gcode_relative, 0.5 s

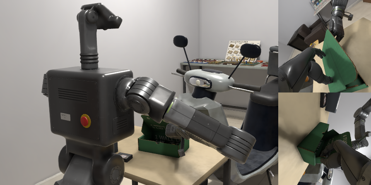R 438 -123 879, 88 10 -47, -12 99 0, 0, tips 15 39 124, 24 51 124, 8 52 123, -10 43 56, -22 41 51. L 473 -2 913, 1 -3 -100, -16 99 -3, 80, tips 15 1 124, 23 -94 125, 6 -94 125, -10 -40 66, -21 -39 59. Base. Camera -787 -795 1407, 79 58 -22, 58 -81 -4

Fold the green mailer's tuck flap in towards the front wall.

T1 G91 G1 X-3.4 Y-0.6 Z-0.2 A0.0 B0.0 C0.0 S12.0
T1 M100 (thumb) -1.4 -12.8 1.5
T1 M100 (index) 1.3 11.0 1.5
T1 M100 (middle) 0.2 10.2 2.3
T1 M100 (ring) 0.2 -1.5 1.1
T1 M100 (little) -0.6 -0.2 1.3
T2 G91 G1 X0.3 Y0.1 Z-0.2 A0.0 B0.0 C0.0 S80.2
T2 M100 (thumb) 0.9 -1.0 0.4
